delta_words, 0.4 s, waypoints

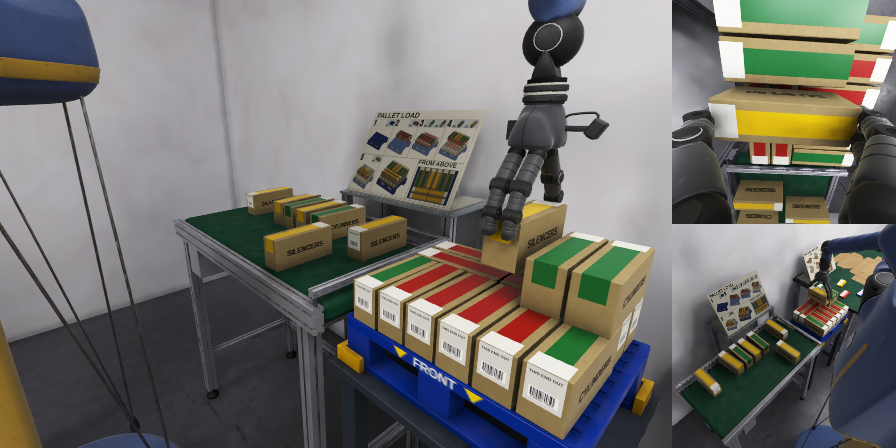R 315 174 585, 0 100 0, -77 0 -63, 152, tips 0 -95 174, 15 97 173, -15 96 173. Base. Camera 372, -1 30 96, 100 2 0

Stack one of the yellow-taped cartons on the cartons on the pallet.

R right 5 down 43 near 4 tipaway 0t500528509i500477508m500476508 B500500500
